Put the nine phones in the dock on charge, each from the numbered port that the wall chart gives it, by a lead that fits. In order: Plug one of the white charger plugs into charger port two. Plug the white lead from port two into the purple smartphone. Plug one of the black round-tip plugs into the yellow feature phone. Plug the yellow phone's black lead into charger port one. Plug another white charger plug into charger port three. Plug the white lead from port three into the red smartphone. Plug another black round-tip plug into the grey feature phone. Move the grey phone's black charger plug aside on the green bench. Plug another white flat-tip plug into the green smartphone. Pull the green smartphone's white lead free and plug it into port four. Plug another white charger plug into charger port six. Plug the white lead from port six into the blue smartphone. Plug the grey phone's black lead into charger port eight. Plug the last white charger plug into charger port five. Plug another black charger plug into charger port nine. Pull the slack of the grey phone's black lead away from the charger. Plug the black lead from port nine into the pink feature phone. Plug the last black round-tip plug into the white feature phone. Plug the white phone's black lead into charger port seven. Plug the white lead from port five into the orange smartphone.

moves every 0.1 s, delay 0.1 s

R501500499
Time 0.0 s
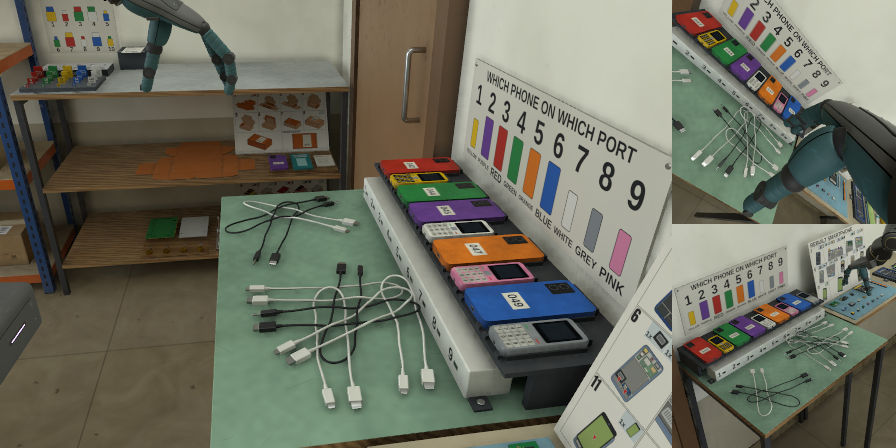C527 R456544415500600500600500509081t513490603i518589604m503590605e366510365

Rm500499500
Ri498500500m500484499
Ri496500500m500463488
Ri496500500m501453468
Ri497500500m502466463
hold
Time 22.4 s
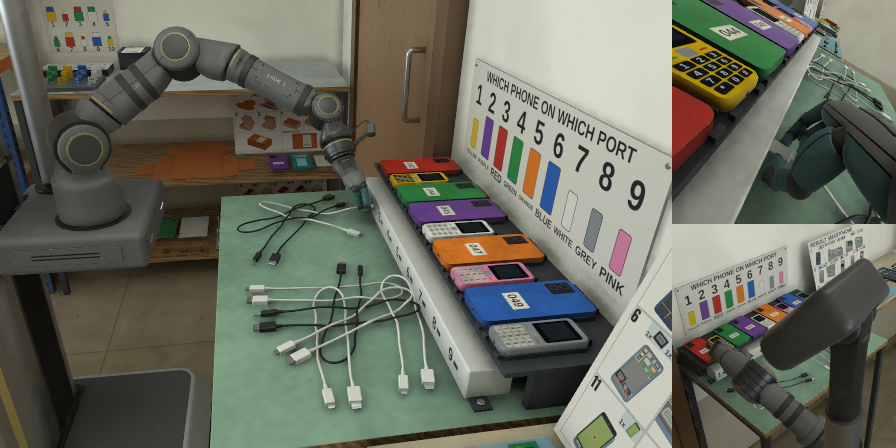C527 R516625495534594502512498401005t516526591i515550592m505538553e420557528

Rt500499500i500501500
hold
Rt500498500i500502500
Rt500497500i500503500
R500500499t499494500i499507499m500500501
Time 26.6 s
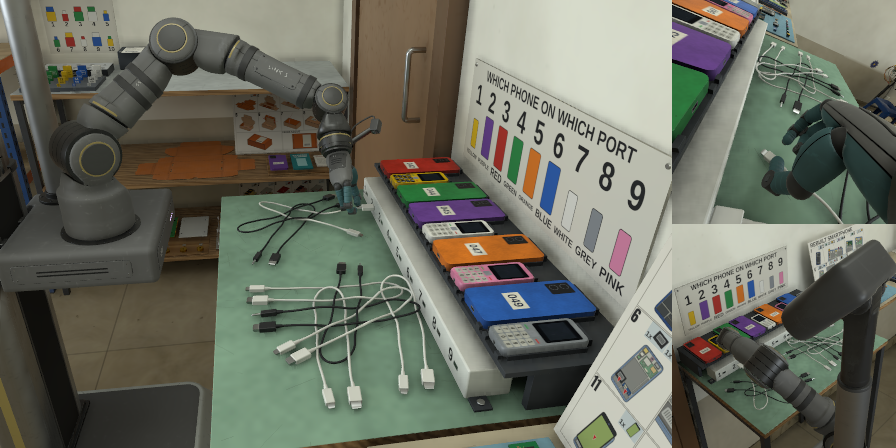C527 R509618480534593490473499404010t514523590i515555591m505536562e423553519

R486501502500523499500
R487500502500521499500
R489501501500518499500
R493500501500512499500
hold
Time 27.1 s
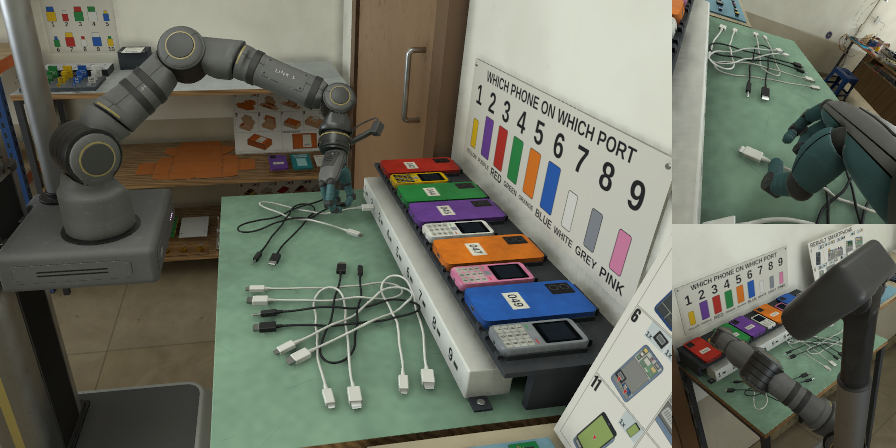C527 R504618481532593480446500416012t514522591i515557591m505537563e425556521

hold
hold
R500500499
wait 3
R500500498
hold
hold
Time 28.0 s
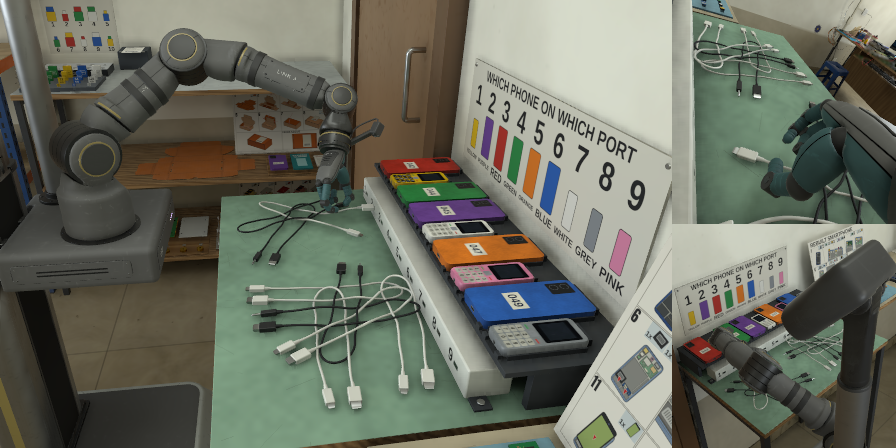C527 R503619481531593479444500417012t514522591i515557591m505537563e426557521

hold
hold
R503505496500496500500
R507510493500491500500
R511515489500486500500
R512517488500484500500
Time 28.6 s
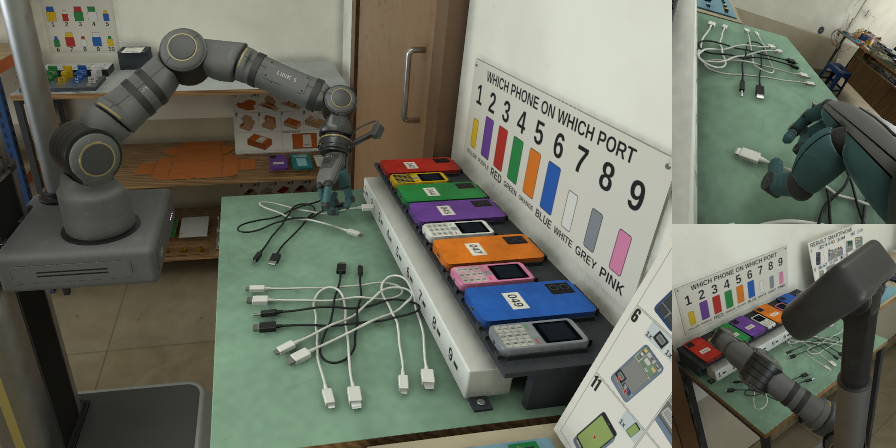C527 R504621480532593480448500414012t514522591i515557591m505537563e426557521

R510518489500486500500
R507517492500490500500
R504516496
R502514498
R500510499
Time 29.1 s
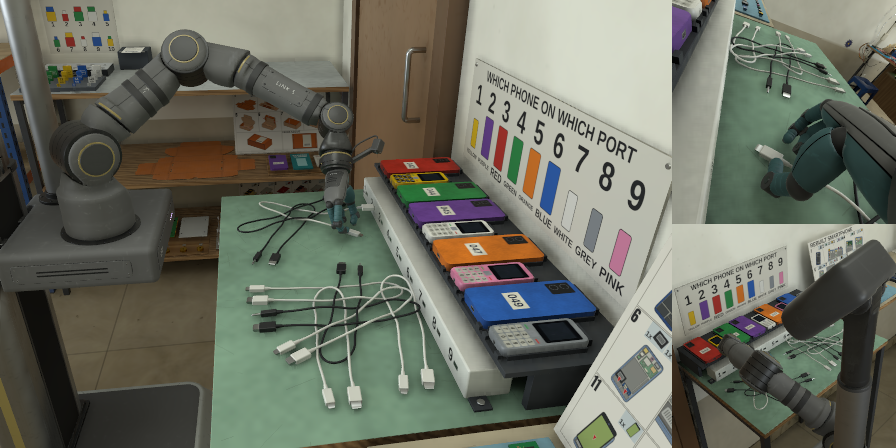C527 R508628477534593486462500408012t514522591i515557591m505537563e427558520

hold
hold
Rt500503500i500498500
Rt500505500i500495500
hold
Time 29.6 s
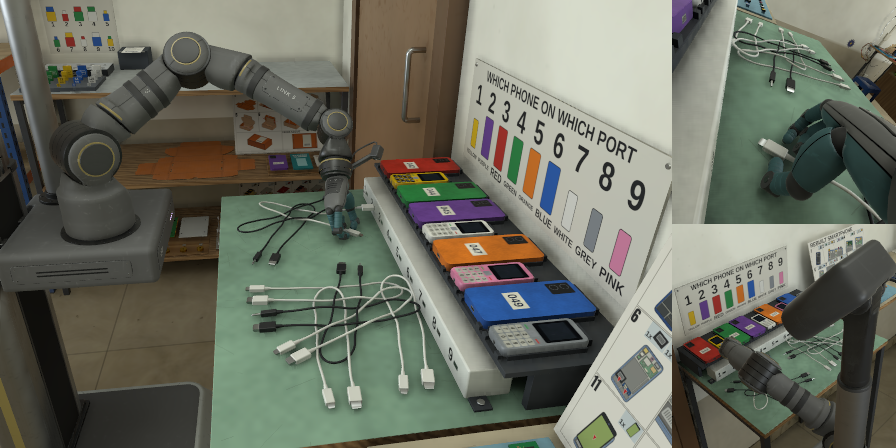C527 R508630477535593486462500407009t515524591i515555591m505537563e427558521

Ri501495500
Ri501495500
Rt500501500i501495500
Rt500502500i500495500
Rt500500499i500499499
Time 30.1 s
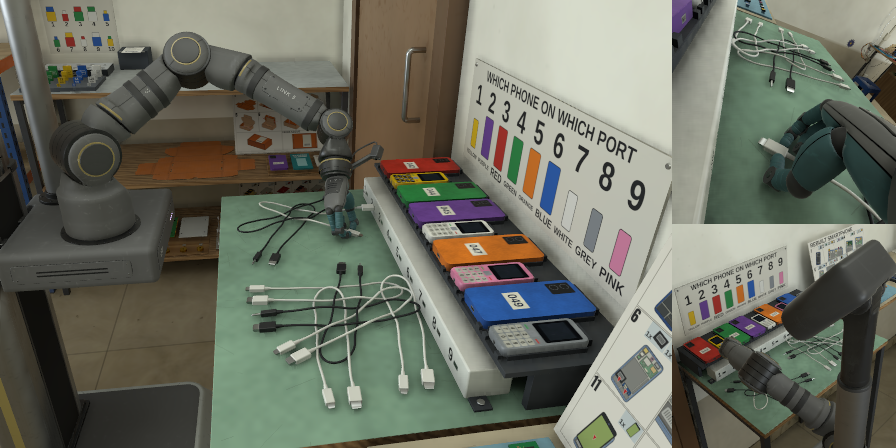C527 R508629477535593486462500407003t515527591i515549592m505537563e427558521

Rt500502498i500498498m500500497
hold
Rt500504499i500497499
Rt500502500m500500497
hold
